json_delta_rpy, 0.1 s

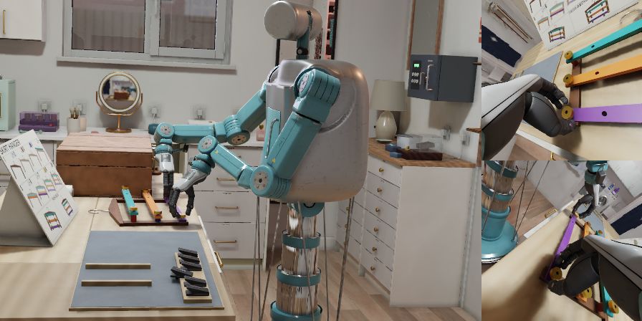R 425 -299 38, 0 0 -100, 0 100 0, 34, tips 14 23 124, 24 71 125, 7 72 125. L 394 20 39, 0 0 -100, -77 -64 0, 34, tips 15 -22 124, 24 -71 125, 6 -71 125. Base. Camera 559 2048 530, -16 -97 -15, -99 16 5

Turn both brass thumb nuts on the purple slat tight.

{"right": {"grip": 0.18, "thumb": {"thumb_x": 0.0, "thumb_y": 5.0, "thumb_z": 0.0}, "index": {"index_x": 0.0, "index_y": -6.0, "index_z": 0.0}, "middle": {"middle_x": 0.0, "middle_y": -6.0, "middle_z": 0.0}}, "left": {"grip": 0.19, "thumb": {"thumb_x": 0.0, "thumb_y": -5.0, "thumb_z": 0.0}, "index": {"index_x": 0.0, "index_y": 5.0, "index_z": 0.0}, "middle": {"middle_x": 0.0, "middle_y": 5.0, "middle_z": 0.0}}}
